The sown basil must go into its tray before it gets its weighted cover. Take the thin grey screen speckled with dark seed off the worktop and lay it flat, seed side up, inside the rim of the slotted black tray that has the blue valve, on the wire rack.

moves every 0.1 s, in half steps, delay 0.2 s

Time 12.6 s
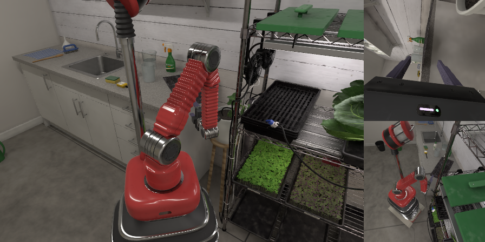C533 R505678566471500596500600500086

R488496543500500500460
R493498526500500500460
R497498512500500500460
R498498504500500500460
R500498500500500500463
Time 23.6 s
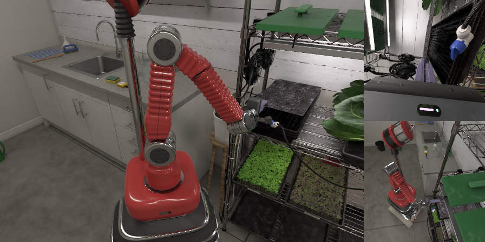C533 R590637495558513581493599490003

R500496500502500499500
R500496500502502499500
hold
hold
hold
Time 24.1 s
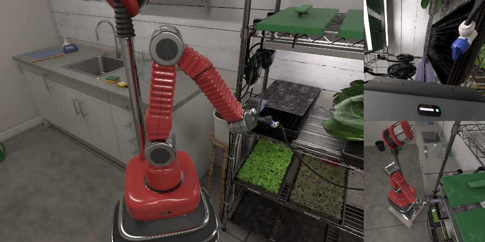C533 R590638496558513580492599490003

R500498503
R498500507
R496506514502500496500
R495510519
R495516522
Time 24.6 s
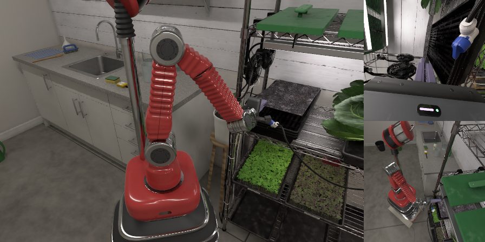C533 R590638497559512580493599490003

R495518522
R498520514
R500522510
R502524506500500500500
R502522506
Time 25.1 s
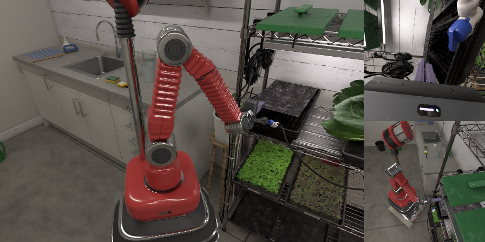C533 R589644502559512580494599490003

R503516503
R503510500
R500502500
hold
hold
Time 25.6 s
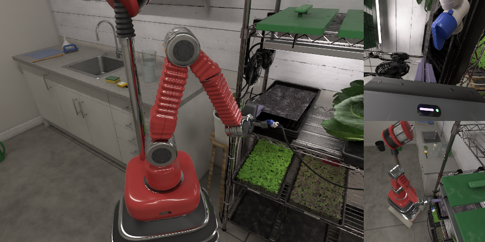C533 R590649502559513580493599489003

hold
R500496500502500499537
hold
hold
hold
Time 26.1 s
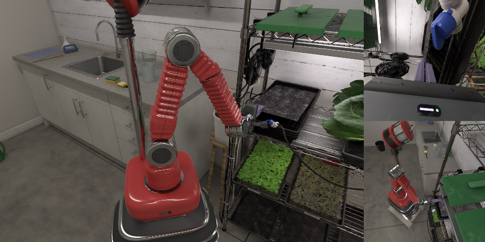C533 R590648502559513580492599489003

hold
hold
hold
hold
hold
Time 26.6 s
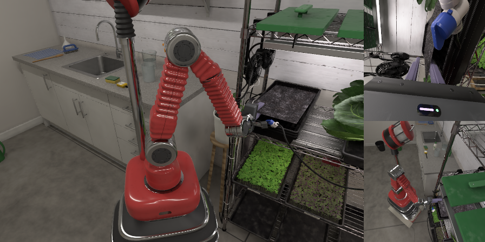C533 R590648503559512580493599490040

R500500500497500503500
R500500500494500505500
R498502501489500509500
R498504501484500513500
R498506501478500515500
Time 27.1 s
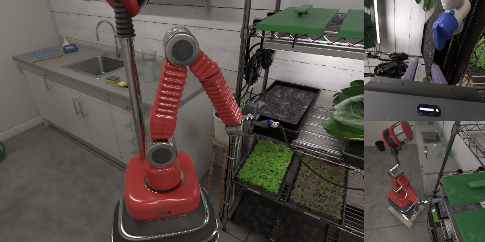C533 R590649503558517579490598486040

R500510500475500517500
R500510500474500518500
R499510498473500521500
R497508497473500521500
R498508494472500520500
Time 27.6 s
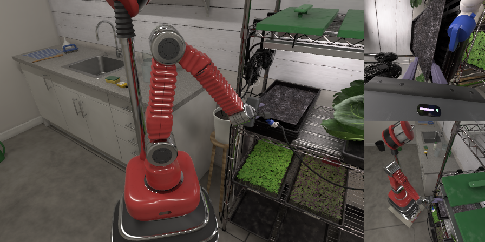C533 R590652503553542574476591466040

R495506491475500517500
R492504491477500516500
R494502489483500514500
R494498489486500511500
R490496488489500509500
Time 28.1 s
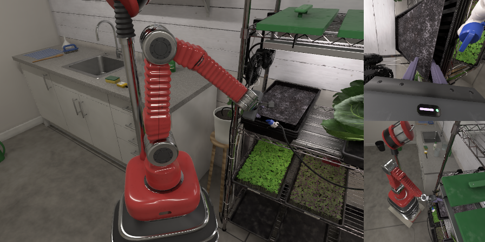C533 R589654501546563563463578449040

R487490487491500505500
R487488484495500504500
R486484483497500503500
R488480482
R485476481
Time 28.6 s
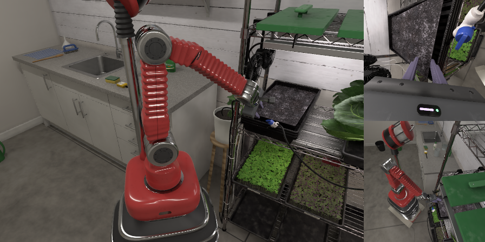C533 R586652497542569559459572444040

R481468477
R476460470
R470446460
R465438453
R465440453
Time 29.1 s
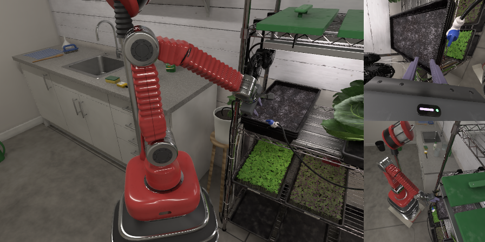C533 R581644490542569558459572444040

R472450461
R480464472
R487476484
R494488492
hold
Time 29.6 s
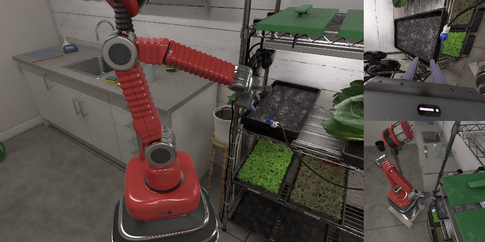C533 R574633481542569558459572444040

hold
hold
hold
hold
hold
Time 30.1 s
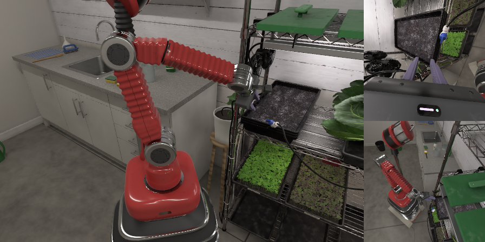C533 R574632481542569558459572444040

hold
hold
hold
hold
hold
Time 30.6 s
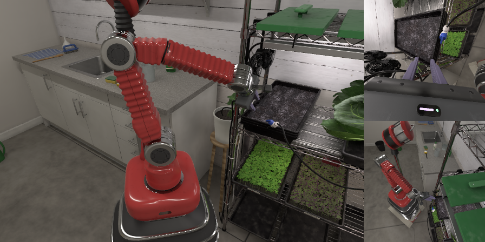C533 R574632481542569558459572444040

hold
hold
hold
hold
hold
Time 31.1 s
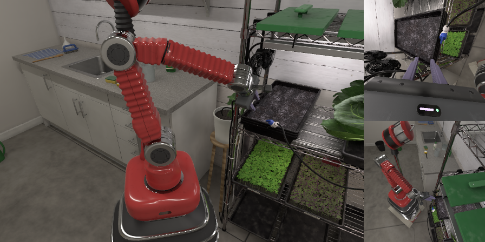C533 R574632481542569558459572444040

done
